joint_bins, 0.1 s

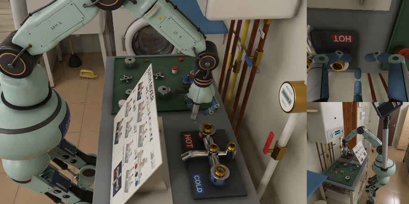R joints 6 41 84 1 47 -69, 555 -62 92, 0 -1 -100, 46 89 -1, 35, tips 0 -25 132, 23 13 133, -22 13 132. Torso joints 269. Base. Camera 349 -807 827, 4 75 -66, 100 -6 0

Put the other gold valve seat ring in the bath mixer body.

120 124 138 126 122 132 63 128 128 128 128 128 128 128 128 128 128 128 128 128
